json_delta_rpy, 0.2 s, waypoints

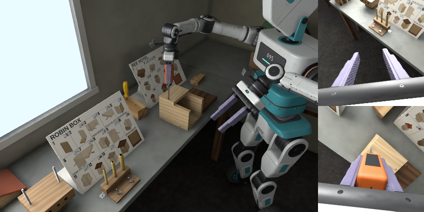R 580 -175 286, 1 0 -100, -35 -94 0, 42. L 515 281 356, 71 0 -71, 0 -100 0, 59. Base. Camera 890 928 985, -18 -77 -61, -97 23 -1

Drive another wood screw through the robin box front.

{"right": {"position": {"x": 0.0, "y": 0.0, "z": -13.5}, "rotation": {"roll": 0.2, "pitch": 1.0, "yaw": -0.5}, "grip": 0.25}, "left": {"position": {"x": 0.7, "y": -0.1, "z": -1.2}, "rotation": {"roll": 0.1, "pitch": 0.3, "yaw": 0.2}}}
